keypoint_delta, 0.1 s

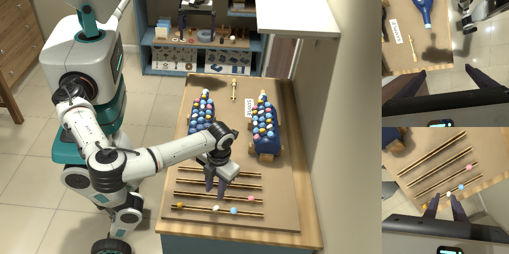R 76 870 604, 0 100 1, 72 1 -69, 36. L 26 735 1360, 0 100 0, -99 0 11, 128. Base. Camera 988, 0 69 72, 100 0 0

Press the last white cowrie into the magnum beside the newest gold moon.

R503528486500500499500500498 L500500500 B500500500
